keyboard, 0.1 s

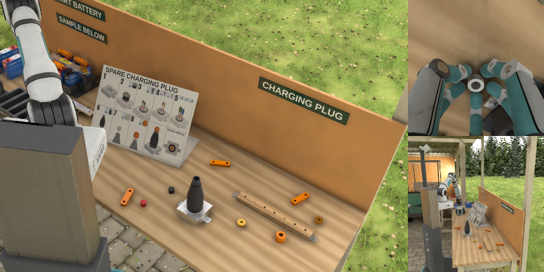R -586 1189 1390, 0 100 0, -48 0 88, 32, tips 0 -24 147, 23 -7 147, 14 20 147, -14 20 146, -23 -8 147. Base. Camera 1207, 3 65 76, 100 -5 0

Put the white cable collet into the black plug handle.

> x9 thumb 0 2 0 index -2 1 0 middle -1 -1 0 ring 1 -2 0 little 3 2 0
